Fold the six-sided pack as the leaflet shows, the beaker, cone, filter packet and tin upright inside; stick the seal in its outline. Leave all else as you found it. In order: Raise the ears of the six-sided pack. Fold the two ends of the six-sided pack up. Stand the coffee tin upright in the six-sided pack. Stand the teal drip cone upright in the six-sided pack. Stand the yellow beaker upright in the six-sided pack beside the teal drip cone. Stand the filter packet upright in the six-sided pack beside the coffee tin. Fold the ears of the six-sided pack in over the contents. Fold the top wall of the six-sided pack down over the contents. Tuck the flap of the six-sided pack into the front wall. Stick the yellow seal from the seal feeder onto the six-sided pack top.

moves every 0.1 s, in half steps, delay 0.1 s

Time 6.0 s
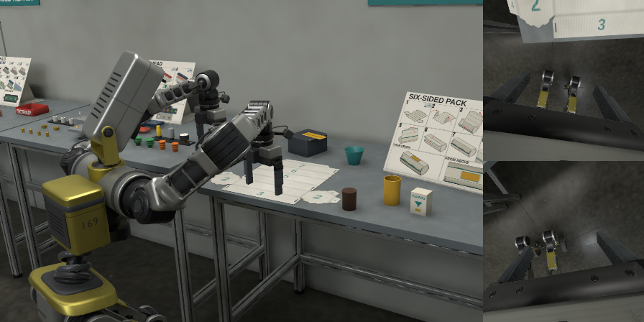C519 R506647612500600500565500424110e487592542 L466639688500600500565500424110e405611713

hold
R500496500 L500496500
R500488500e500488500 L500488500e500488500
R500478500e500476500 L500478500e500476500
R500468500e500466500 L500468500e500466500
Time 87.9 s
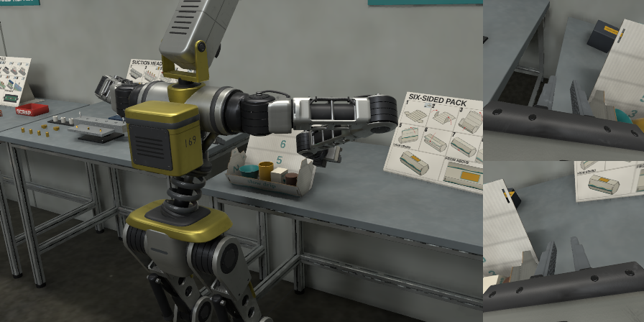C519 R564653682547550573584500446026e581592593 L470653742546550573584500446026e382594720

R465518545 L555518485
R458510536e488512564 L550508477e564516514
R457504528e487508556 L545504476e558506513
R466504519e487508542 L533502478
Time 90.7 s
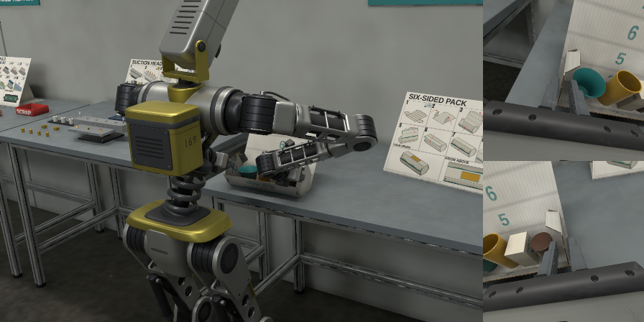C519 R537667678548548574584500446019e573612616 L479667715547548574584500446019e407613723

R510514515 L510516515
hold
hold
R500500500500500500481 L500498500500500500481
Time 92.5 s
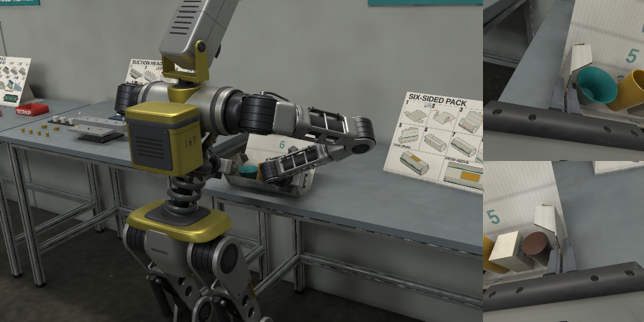C519 R539672682548547574584500446004e572613616 L481671719547547574584500446001e407615722

hold
hold
R488484487
R471454463498498498500
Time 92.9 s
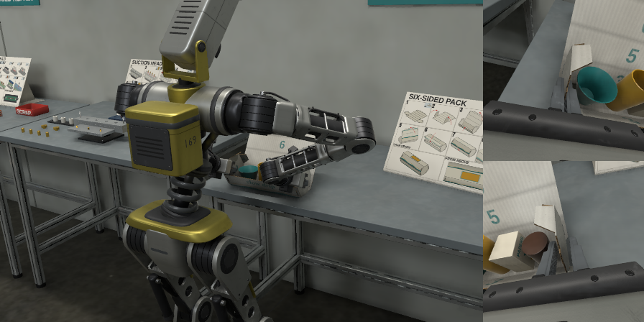C519 R539671682548547574584500446022e572613616 L481671719547547574584500446001e407615722

R465440464494492497500e508478501
R479444491485482494500e511454505
R492454517479474491500
R500460530476472489500
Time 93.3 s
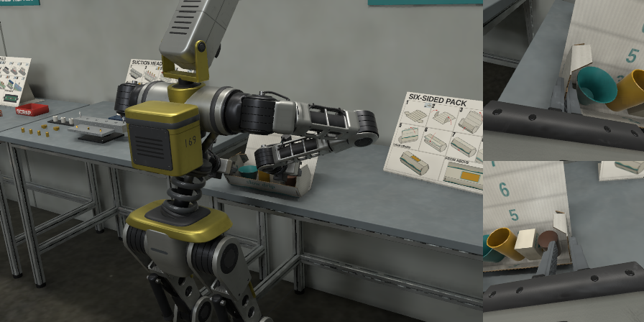C519 R533660677542552575589493455022e574608616 L481671719547547574584500446001e407615722

R503466536474472489500
R503468538474472489500
R505468540477472491524
R505470540477472491500e500428502 Le502500500
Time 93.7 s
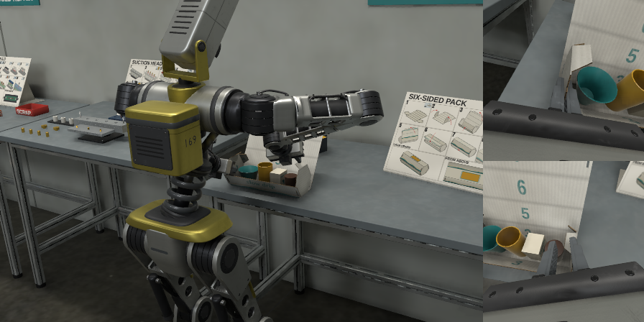C519 R533653685531562572595479477022e577594616 L481671718547547574584500446001e407615722

R507470539475472491500
R505472540474472489500
R505472540477470491500
R505474540477470491500
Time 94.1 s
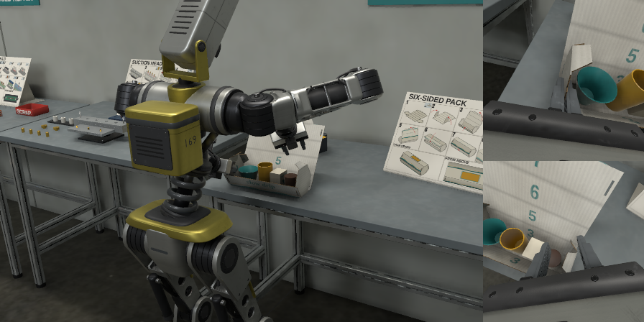C519 R535646693521573565595470502046e576580617 L481671718547547574584500446001e407615722

R505474540475472491500
R503476542474472489500
R503476542476472489500
R505476540476472489500
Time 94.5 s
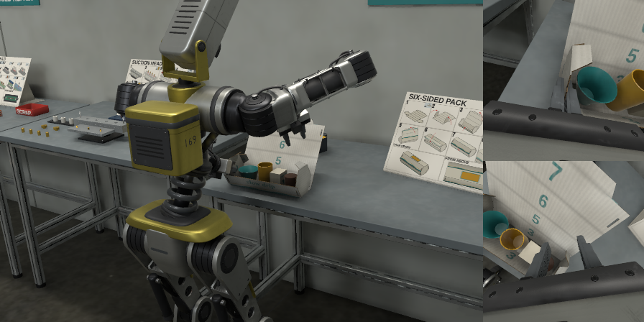C519 R536641702514583555590466528046e572568621 L481671718547547574584500446001e407615722

R505474540475472491500
R505474542475472491500
R507476541476470489500
R507476539476470489500
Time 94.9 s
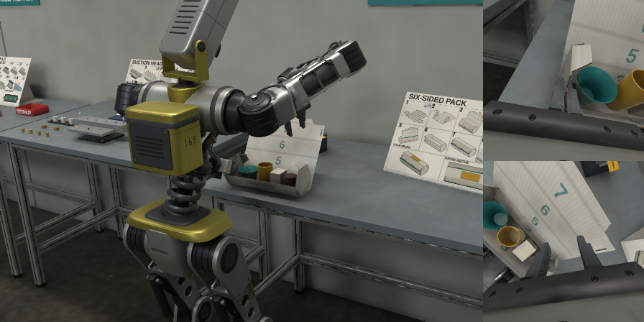C519 R537635711510590541579468551046e566563628 L481671718547547574584500446001e407615722

R507476539476472489500
R507478541477472491500
R510482543475470491500
R512488545476470489500
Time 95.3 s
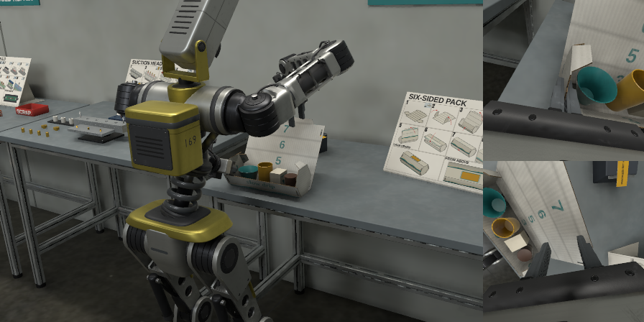C519 R539630720509596527564474572046e560563638 L481671718547547574584500446001e407615722

R509502539483478490500
R510522531491490495500
R509526519
hold
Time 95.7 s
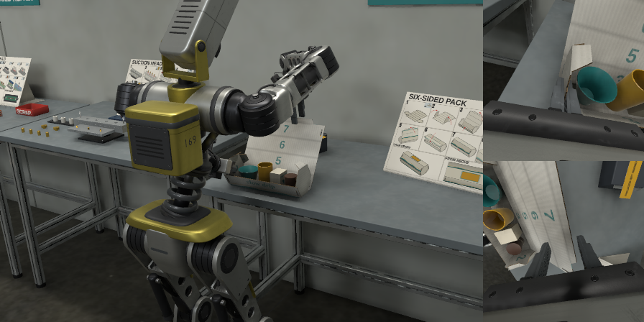C519 R541632727511598517553480583046e551568648 L481671718547547574584500446001e407615722

R500502502
Re498492498
hold
R500500500500500500460
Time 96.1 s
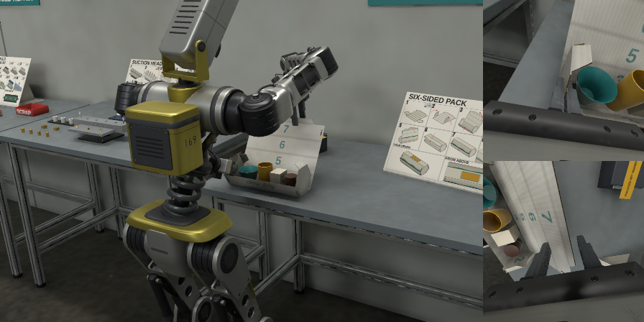C519 R541633728511598517553479582046e551569649 L481671718547547574584500446001e407615722

R500500500500500500460
R500500500500500500460
hold
hold
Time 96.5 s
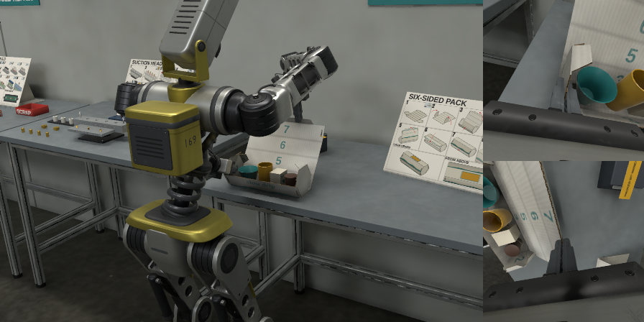C519 R541632728511598517553479583001e551568649 L481671719547547574584500446001e407615722

hold
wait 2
R499502496513500492500
R497500494526500483500
R497500492532500480500
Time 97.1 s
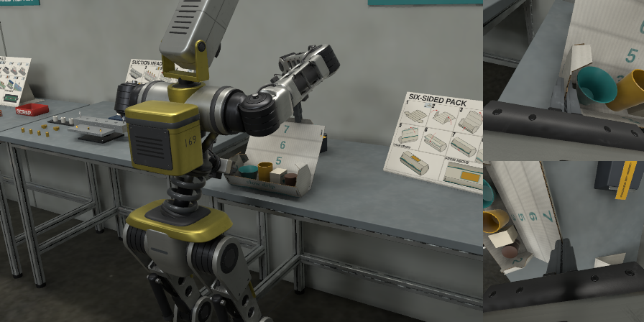C519 R541632728515596524552472581001e552567647 L481671719547547574584500446001e407615722

R497502494534500480500
R499504496532500480500
R500504498532500480500e496474488
R500504498532500480500
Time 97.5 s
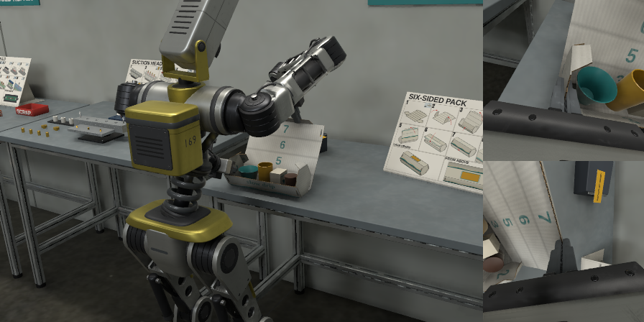C519 R540632727529584546545446571001e555561642 L481671719547547574584500446001e407615722

R499502496532500480500
R499502496530500480500
R500504498530500480500
R500504498532500480500e511534509
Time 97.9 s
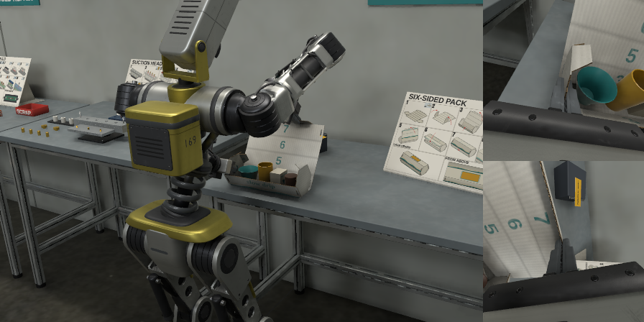C519 R540632726540565564535424555001e554559641 L481671719547547574584500446001e407615722

R500502498532500480500
R500502498532500480500e510548513
R500502498532500480500e512558513
R500502498532502480500e510562513
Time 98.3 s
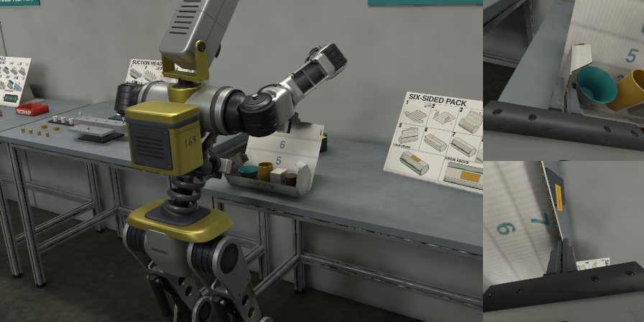C519 R539632726548541577522409535001e556567643 L481671719547547574584500446001e407615722

R500502498532502480500e507566511
R500500500532500480500e503566510
R500500500532500480500e501568508
R500500500532500480500e502574502 Le502500500
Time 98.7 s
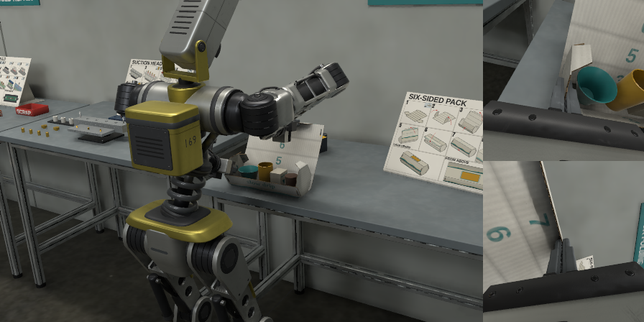C519 R539633725553514584508401512001e558580645 L481671719547547574584500446001e407615722

R500500498532502480500e502578498
R502500498532502480500e499578494
R497498494530502480500e499572490
R480486466519502488500e509560477
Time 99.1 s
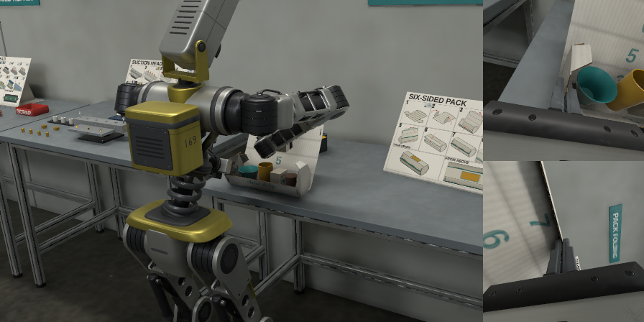C519 R539633725553486584493401488001e558596645 L481671719547547574584500446001e407615722

R462476436e520548465 L498502498
R449478420502500500500e517554461
R447490416e509566461
R447504414e497578458
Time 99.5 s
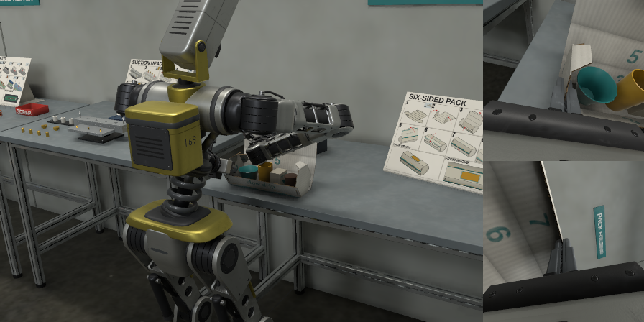C519 R530628712552479583489402482001e561608639 L481671718548547574584500446001e407615722

R445518414e486588455
R447532418e478592452
R452542424e471592445
R460546437e470580443
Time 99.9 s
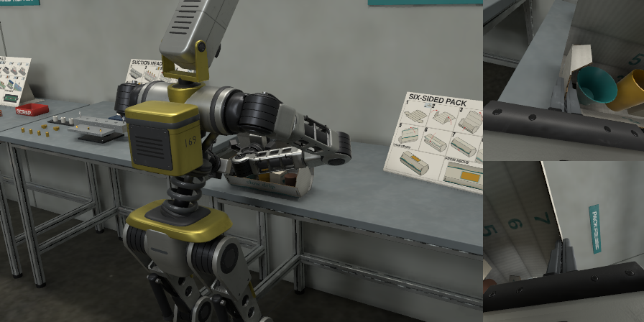C519 R519632694552478582489402482001e559626629 L481671718548547574584500446001e407614722

R470540455e473564445
R495512493e488538457
R518480530e502516469
R536462558e507504479
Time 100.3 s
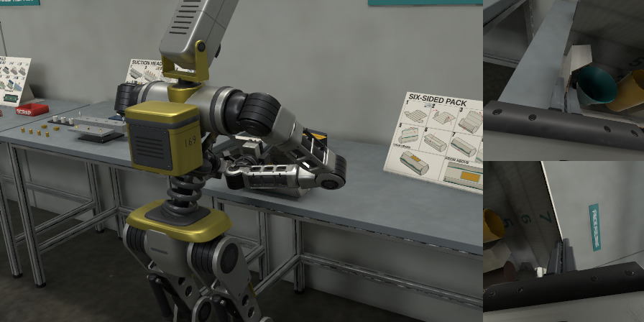C519 R516636688552478582488402482001e554639619 L481671718548547574584500446001e407615722

R543462571e512488498
R548470578
R548480576498500500540
R531490550498500500540
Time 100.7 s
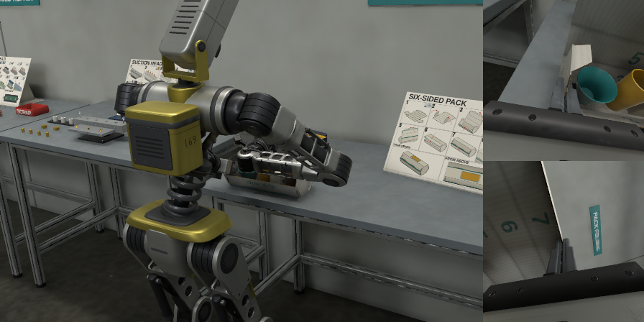C519 R525629703552479583489402482001e556637618 L481671718547547574584500446001e407615722

R511496519500500500540
R499500504500500502515
hold
hold
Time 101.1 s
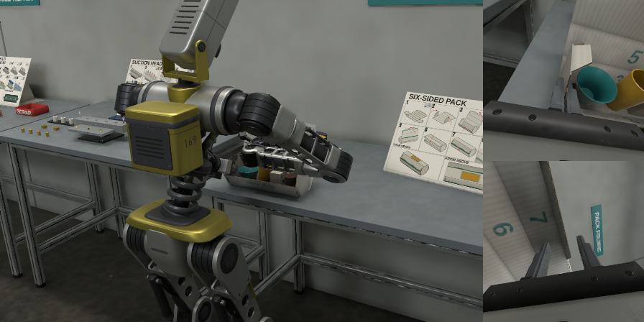C519 R528628707553479582489402482046e557635620 L481671718547547574584500446001e407615722

hold
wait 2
R494470489
R493442481498498500500
R506432497495498505500e519472510
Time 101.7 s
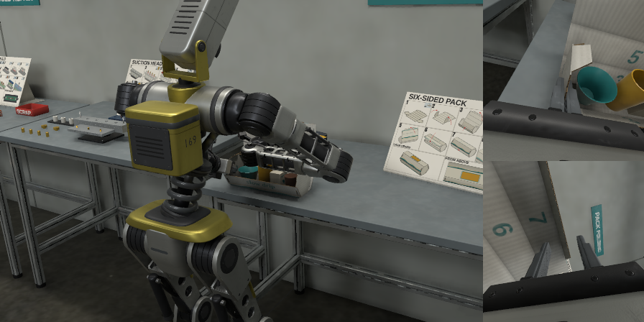C519 R527626706553479582489402482046e557635620 L481671718547547574584500446001e407615722

R519440520491498509500e520464518
R520460528482496516500
R517482524475494521500
R513494521473492524500
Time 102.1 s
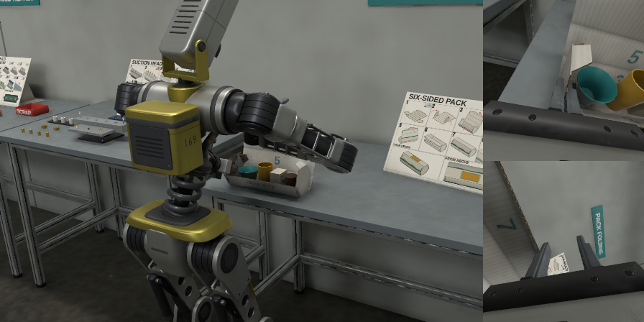C519 R530613709552490585497401490046e561629622 L481671718547547574584500446001e407614722

R513500521473492526500
R513504523473492526500
R513506524473492526500
R511508523473492526500
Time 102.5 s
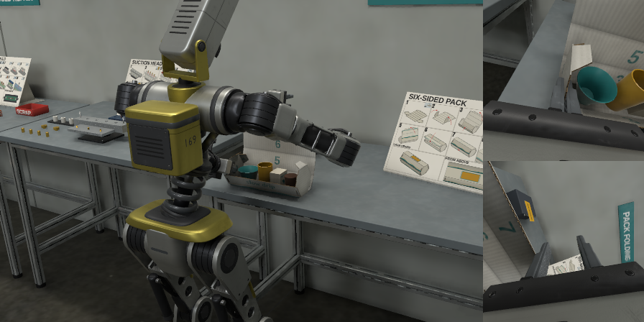C519 R533613713547516587515402510046e563625624 L481671718547547574584500446001e407614722

R511508523473492526500
R511512523471492526500
R511512521471492526500
R511514521473492526500e506476513
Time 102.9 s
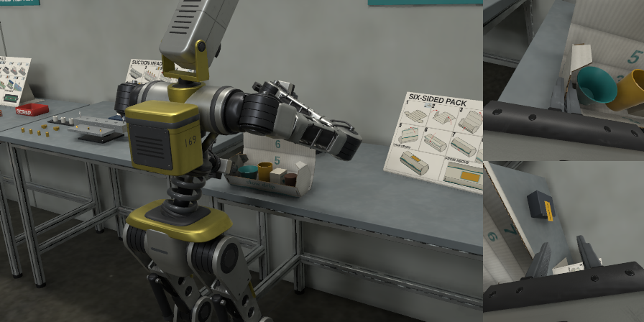C519 R536615718536542583532411531046e564621627 L481671718547547574584500446001e407614722

R511514521473492524500
R511514519473492524500
R509514519473492526500
R509516519471492526500
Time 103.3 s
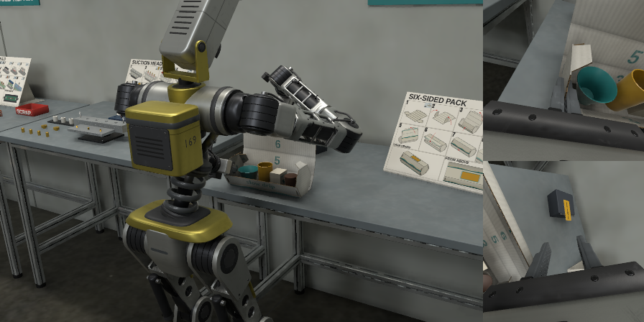C519 R538618722522564574545426550046e564616630 L481671718547547574584500446001e407615722

R508518517471492526500
R506520513473492526500
R504524512473494526500
R499526508473494524500
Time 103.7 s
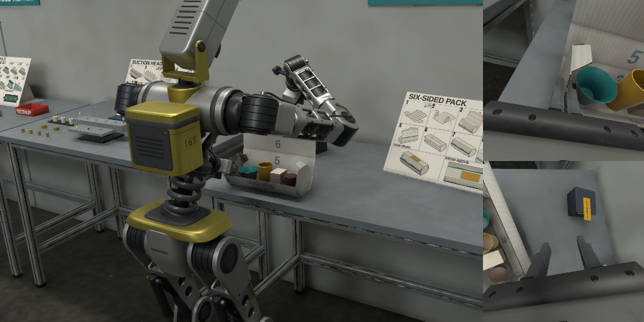C519 R540621726503580560554448566046e562612635 L481671718547547574584500446001e407615722

R496528502473492524500
R494532497473492526500
R491530495473492526500
R489528491473494524500
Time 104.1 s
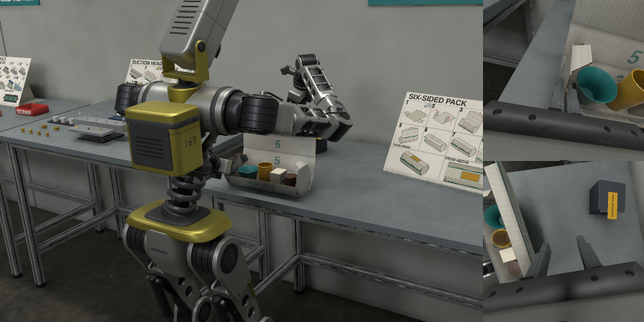C519 R539628727484590542557474578046e559611640 L481671718547547574584500446001e407615722

R487528490473494524500
R488528487473492526500
R486528484473492524500
R477536475476496519500
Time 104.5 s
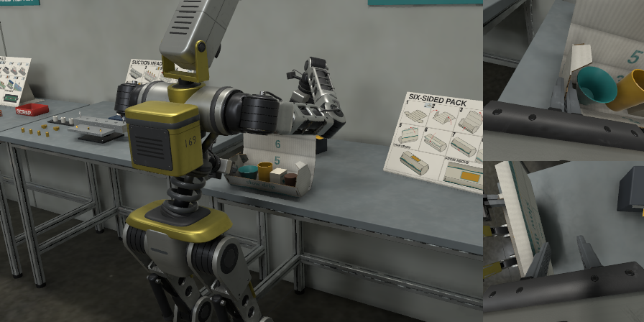C519 R536634724465591522555501583046e555609645 L481671718547547574584500446001e407615722

R466546468480500515500
R461550463479500513500
R459548461479500511500
R459546463481500511500
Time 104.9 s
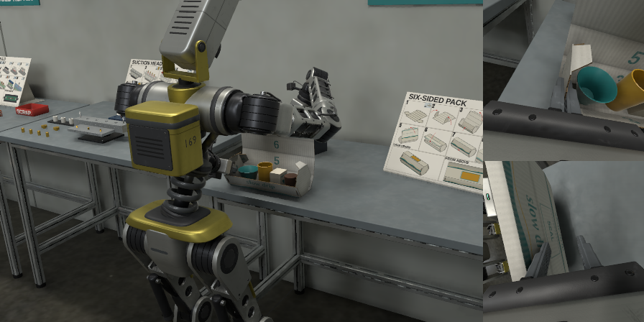C519 R530642718453588506552522582046e552614645 L481671718547547574584500446001e407615722

R461544465485500510500
R468538468491500505500
R474532471
R481528476500500500500
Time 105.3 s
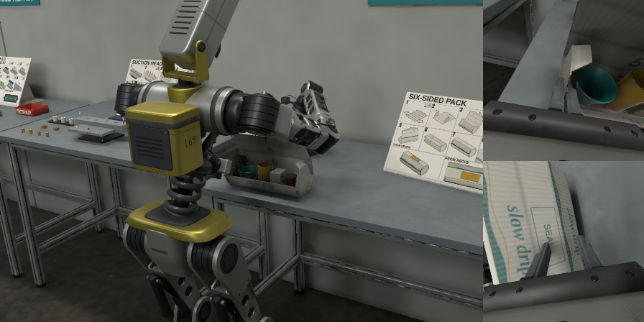C519 R522651710448585496550534579046e550621642 L481671718547547574584500446001e407615722

R486524484 L500502500500500500519
R493514491
hold
hold
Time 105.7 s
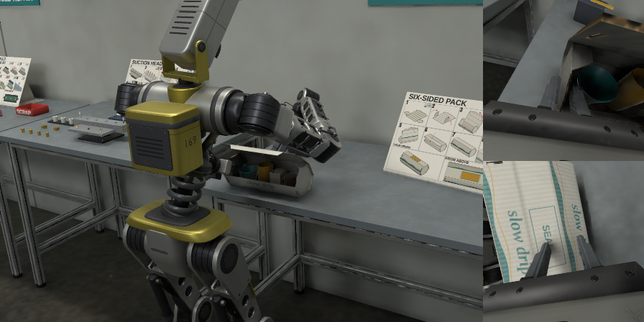C519 R518655706447585496550535579046e551626639 L481672718547547574584500446020e407615722

L500496498
R500504502 L490488485
L480478466
L470470452
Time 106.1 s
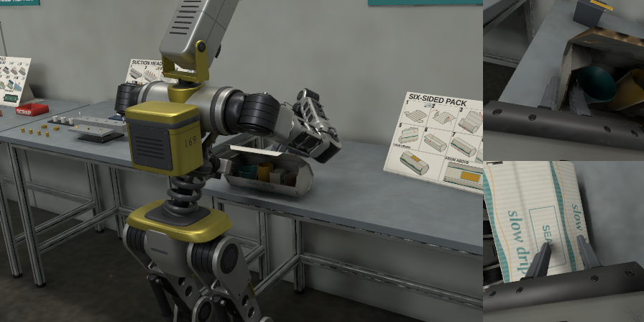C519 R518655706447585496550535579046e551626638 L480671717547547574584500446020e407615722

R500504502500500500500 L467468448e480526486
R500506500494500503500 L476472455e480534482
R500508498489500507500 L493482463e493538481
R498510498485500510500 L523494459498500500500e534542481
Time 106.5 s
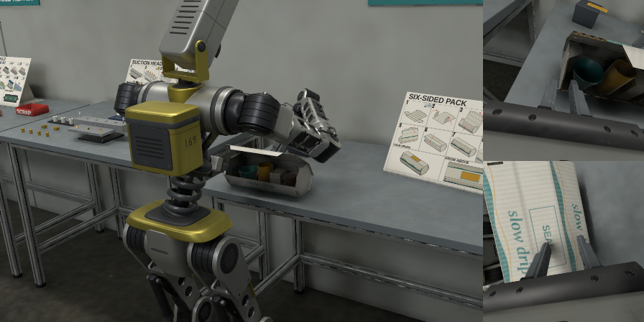C519 R518656706446584494550537579046e550626639 L474664707547547574584500446020e403620719

R500510498487500508500e498488512 L544500454e570540483
R500508500492500503500e503490506 L536502467498498500500e574508498
Le562472514
R500504500 Le555452521
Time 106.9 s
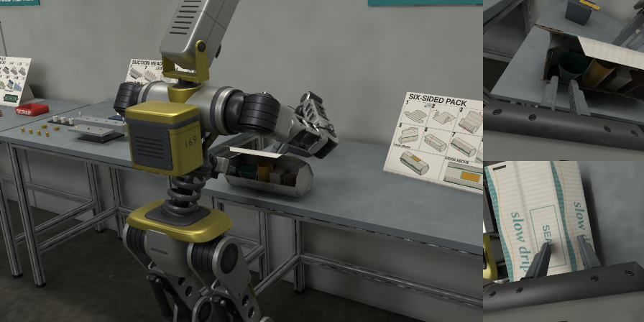C519 R518657706441580486547547575046e549623642 L480664698547548574584500446020e415626717

Le557448519
Le560446514
Le560446510
Le561446504
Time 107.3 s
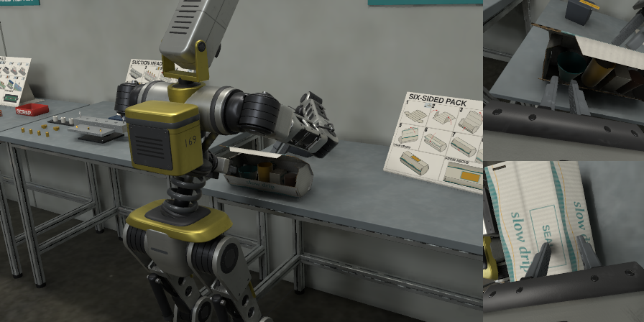C519 R518657706441580486547547575046e549623642 L480664698547548574585500447020e427615721

Le562446498
Le563446492
R500506500498500502500 L516496484495500505480e558462484
R500508498491500505500 L545490456485500510500e550480483
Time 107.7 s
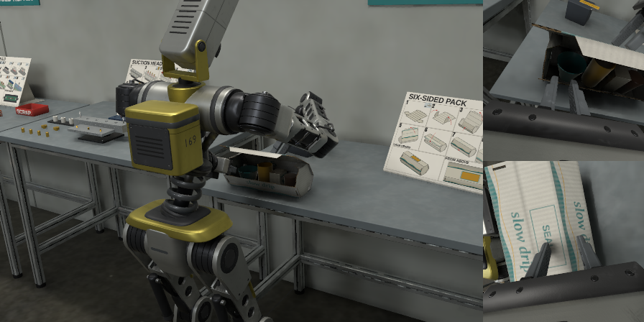C519 R518657706441580486547547575046e549623642 L480664698547548574585500447020e440604720

R500508498489502506500 L560478432476500515500e551486475
Re502494504 L558462420470500518500e549478473
R500506500500500500500 L552446423468500520500e545462476
R500506500 L550434435468502520500e536432483
